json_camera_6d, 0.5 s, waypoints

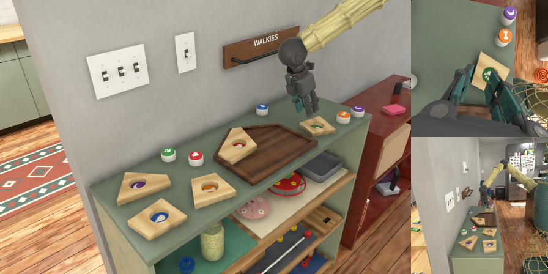R 356 -105 1096, 40 66 64, 49 43 -76, 36. Base. Camera 582, -5 -85 -52
{"arm": {"position": [0.356, -0.105, 1.096], "rotation": [0.773, -0.615, 0.153, 0.493, 0.432, -0.755], "gripper": 0.036}, "base": [0.000, 0.000, 0.000]}

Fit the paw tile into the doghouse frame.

{"arm": {"position": [0.387, -0.083, 1.128], "rotation": [0.778, -0.612, 0.142, 0.480, 0.434, -0.762], "gripper": 0.036}, "base": [0.000, 0.000, 0.000]}
